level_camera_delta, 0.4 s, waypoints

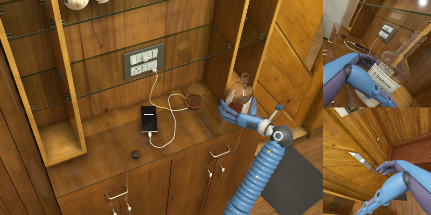R 769 777 763, -59 30 75, 81 27 52, 116, tips 15 -27 139, 23 111 142, 6 111 142, -11 111 137. L 356 1242 1087, -18 18 97, 98 -1 18, 116, tips 15 27 139, 23 -111 142, 6 -111 142, -11 -111 138. Camera 1331, 3 76 64, 100 -3 0

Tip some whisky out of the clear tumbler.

R500500500500500500500 L511495441501500500500t501499500i500500500m500500500r500500500
